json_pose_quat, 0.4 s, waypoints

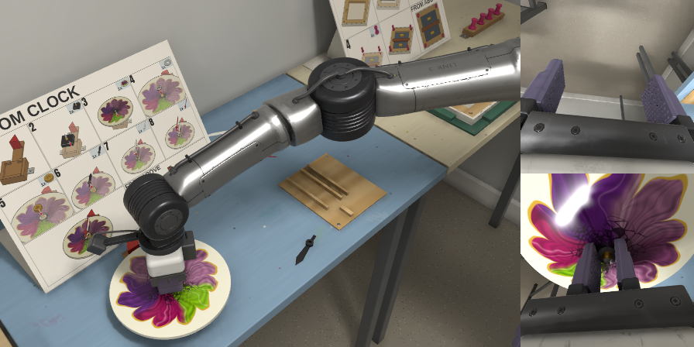R 624 -553 58, 0 0 -100, -49 -87 0, 20. L 447 -40 263, 0 0 -100, 0 -100 0, 94. Base. Camera 880 -57 798, -50 -54 -68, -74 68 1
{"right": {"position": [0.624, -0.553, 0.058], "rotation": [0.001, 0.967, -0.254, -0.001], "gripper": 0.020}, "left": {"position": [0.447, -0.040, 0.263], "rotation": [0.000, 1.000, 0.000, 0.000], "gripper": 0.094}, "base": [0.000, 0.000, 0.000]}

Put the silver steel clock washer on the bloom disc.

{"right": {"position": [0.623, -0.552, 0.057], "gripper": 0.032}}
